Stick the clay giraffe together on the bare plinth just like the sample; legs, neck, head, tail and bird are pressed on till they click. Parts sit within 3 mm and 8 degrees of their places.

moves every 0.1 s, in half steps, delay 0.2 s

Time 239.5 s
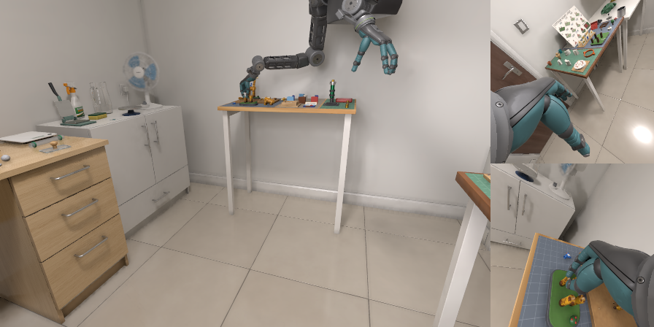C520 R497549696498600499431499572000t514537624i521555625m506544574r490540566e607493693 L602511483492600500442495581096t515512623i521394624m504394625r487393622e651411461

R498482499t501502500i500496499
R500490500t498499500i500501500
R500496500t497499500i500503500
Rt498499500
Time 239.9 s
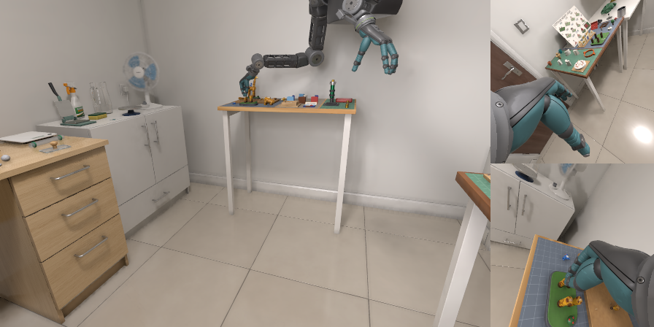C520 R497546696499600499431500572000t518540625i521551625m506544574r490540566e606493693 L602510483492600500442495581096t515512623i521394624m504394625r487393622e651411461

Ri500502500
Rt499499500
hold
R501500503
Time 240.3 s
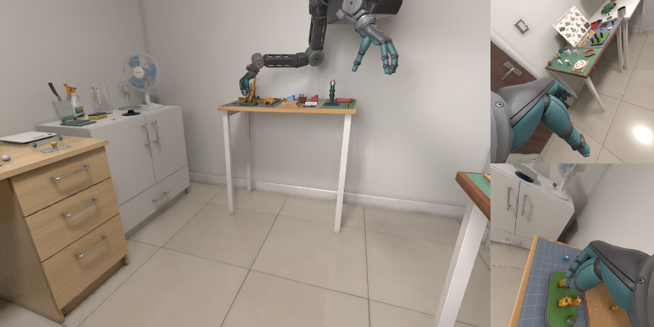C520 R497545696499600499431500572000t515538625i521554625m506544574r490540566e606493693 L602510483492600500442495581096t515512623i521394624m504394625r487393622e651411461

R508498518
R513498533
R511504529
R505512515
R501514503
